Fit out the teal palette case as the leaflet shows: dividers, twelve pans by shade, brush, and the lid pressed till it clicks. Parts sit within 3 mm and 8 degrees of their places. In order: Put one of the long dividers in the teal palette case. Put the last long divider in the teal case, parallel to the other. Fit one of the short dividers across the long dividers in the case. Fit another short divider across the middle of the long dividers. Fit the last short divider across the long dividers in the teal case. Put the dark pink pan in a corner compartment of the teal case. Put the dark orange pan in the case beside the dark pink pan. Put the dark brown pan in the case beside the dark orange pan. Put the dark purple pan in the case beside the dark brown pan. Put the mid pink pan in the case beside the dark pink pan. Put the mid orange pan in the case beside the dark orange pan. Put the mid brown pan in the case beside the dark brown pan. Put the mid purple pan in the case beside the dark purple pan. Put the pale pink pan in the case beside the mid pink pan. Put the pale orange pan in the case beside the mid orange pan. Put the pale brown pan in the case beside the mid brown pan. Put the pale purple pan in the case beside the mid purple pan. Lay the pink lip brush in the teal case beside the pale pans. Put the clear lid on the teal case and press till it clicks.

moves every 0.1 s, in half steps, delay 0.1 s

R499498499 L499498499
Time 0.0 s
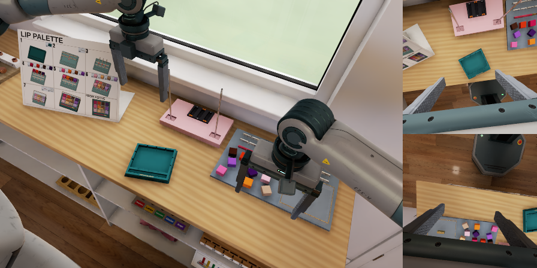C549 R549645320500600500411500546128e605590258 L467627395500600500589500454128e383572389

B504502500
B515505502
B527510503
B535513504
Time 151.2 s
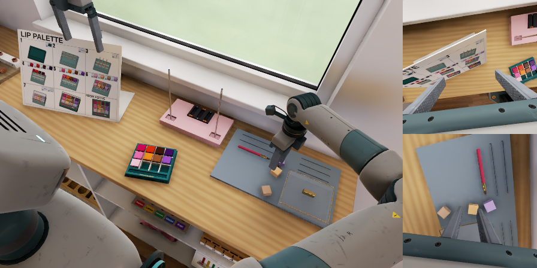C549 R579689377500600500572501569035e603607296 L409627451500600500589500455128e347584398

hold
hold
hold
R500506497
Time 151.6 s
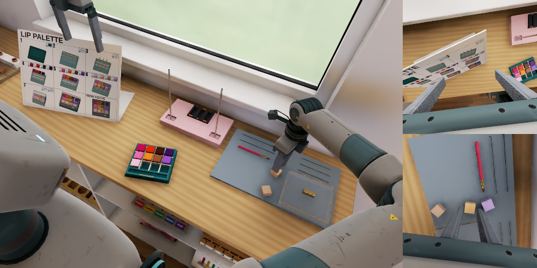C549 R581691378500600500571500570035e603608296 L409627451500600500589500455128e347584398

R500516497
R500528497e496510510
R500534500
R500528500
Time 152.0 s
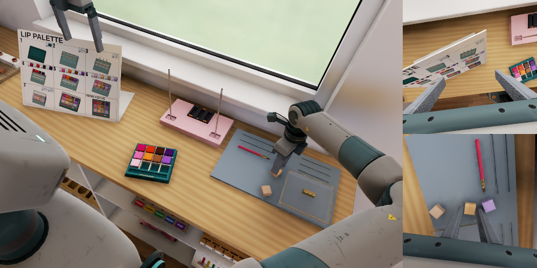C549 R581695378500600500571500570035e602609297 L409627451500600500589500455128e347584398

R499520499
R500510497
hold
hold
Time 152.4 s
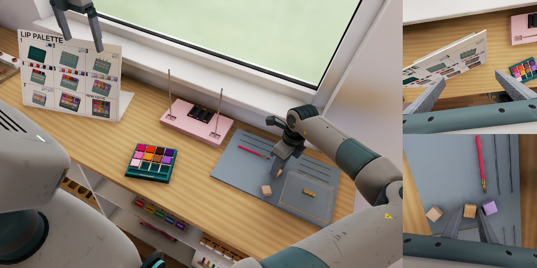C549 R581698378500600500571500570035e602611297 L409627451500600500589500455128e347584398

R499500499500500500465
hold
R499498499
hold
hold
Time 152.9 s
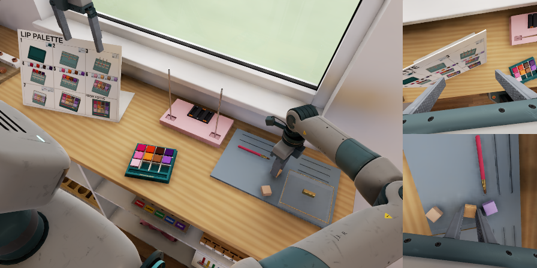C549 R581698378500600500571500570028e602611297 L409627451500600500589500455128e347584398

hold
R500484497
R497464497
R484434499500498500500
R463416498500494500500
R428418498500488500500
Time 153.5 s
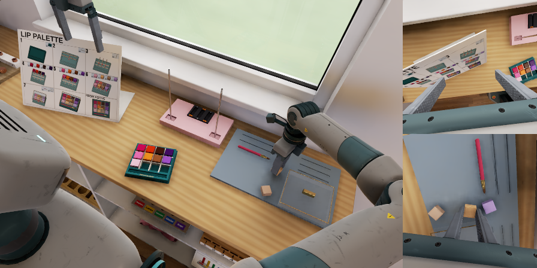C549 R579692378500600500571500571028e602607297 L409627451500600500589500455128e347584398

R395432497500484500500
R373456498499480501500e474472547
R361474498499478501500e466480562
R357488497499478501500e464486565
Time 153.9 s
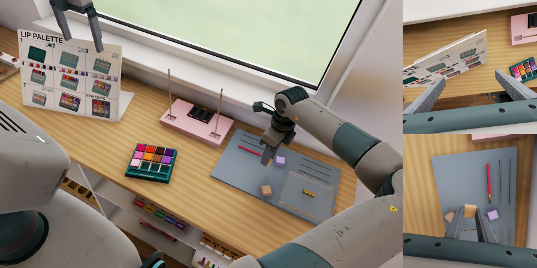C549 R562681378501600500564499577028e599601303 L409627451500600500589500455128e347584398

R357494497500478500500e458492570
R357498497500478500500e453492573
R356498498499478501500
R354498497499478501500
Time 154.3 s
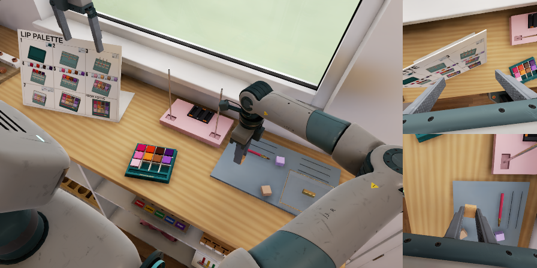C549 R542681378501600500555499584028e594600312 L409627451500600500589500455128e347584398

R356498498500478503500
R357498497501478501500
R357498497501478501500
R356498498500476500500
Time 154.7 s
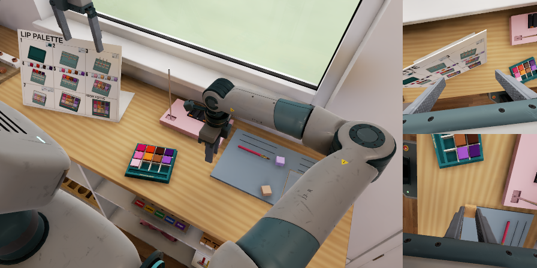C549 R517680378501600500544500590028e583599325 L409627451500600500589500455128e347585398

R356498501499476501500e405498583
R357498503500478503500
R359500504501478501500
R363506502501478501500
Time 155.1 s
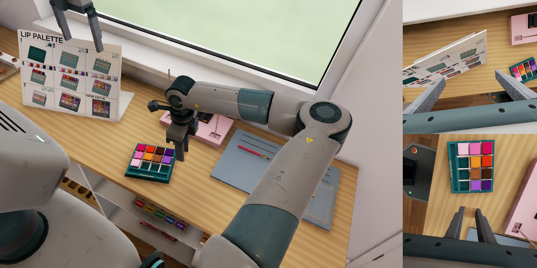C549 R493680378501600499531500595028e567599339 L409627451500600500589500455128e347584398

R368516502501480501500
R385534502501482501500
R408550501501486501500
R442554500
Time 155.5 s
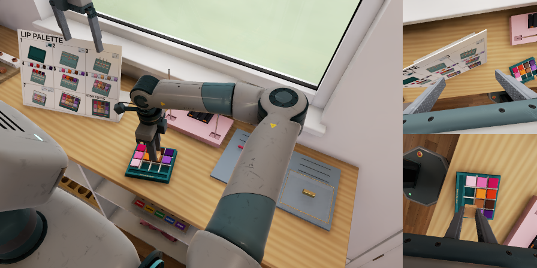C549 R471683379501600500520500598028e549601350 L409627451500600500589500455128e347584398

R470548499501496501500
R489532497
hold
hold
